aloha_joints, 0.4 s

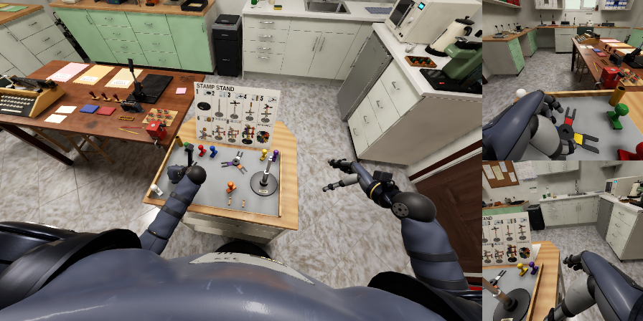R joints -23 37 14 130 50 -54 46, 424 -262 211, 21 63 -75, 95 -31 0, 96, tips 15 -12 123, 21 106 124, 4 106 125, -13 107 122, -28 104 102. L joints -5 13 -15 105 -38 -89 132, 456 337 60, 57 14 -81, 24 -97 0, 36, tips 15 -12 124, 15 -82 125, 6 -44 75, -10 -40 67, -21 -39 60. Torso joints 878. Base. Head 8 57. Camera 119 10 716, 54 8 -84, 14 -99 0
[-0.087, 0.231, -0.264, 1.826, -0.662, -1.555, 2.297, 0.38, 0.015, -0.012, 0.124, 0.015, -0.082, 0.125, 0.006, -0.044, 0.075, -0.010, -0.040, 0.067, -0.021, -0.039, 0.060, -0.401, 0.653, 0.239, 2.273, 0.873, -0.934, 0.801, 1.00, 0.015, -0.012, 0.123, 0.021, 0.106, 0.124, 0.004, 0.106, 0.125, -0.013, 0.107, 0.122, -0.028, 0.104, 0.102, 0.878, 0.000, 0.000, 0.000, 0.139, 0.998]

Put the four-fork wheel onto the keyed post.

[-0.090, 0.223, -0.268, 1.770, -0.668, -1.511, 2.321, 0.34, 0.015, -0.016, 0.124, 0.015, -0.078, 0.125, 0.006, -0.044, 0.075, -0.010, -0.040, 0.067, -0.021, -0.039, 0.060, -0.401, 0.653, 0.239, 2.273, 0.874, -0.934, 0.800, 1.00, 0.015, -0.012, 0.123, 0.021, 0.106, 0.124, 0.004, 0.106, 0.125, -0.013, 0.107, 0.122, -0.028, 0.104, 0.102, 0.878, 0.000, 0.000, 0.000, 0.139, 0.998]
